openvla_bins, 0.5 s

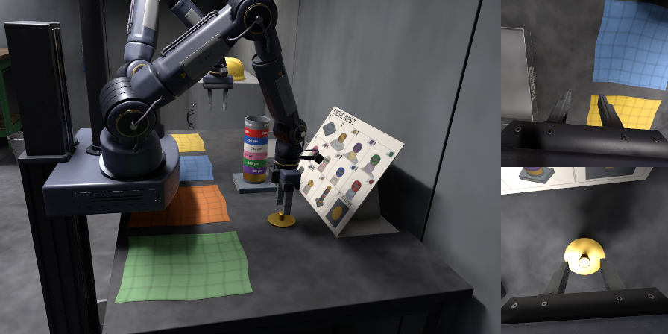R 93 109 1089, -5 93 38, 23 38 -90, 50. L -128 -233 1489, -5 93 36, -97 4 -23, 44. Base. Camera 552, 5 -93 -37

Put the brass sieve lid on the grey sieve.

127 148 136 128 128 128 115 128 128 128 128 128 128 102 128 128 128
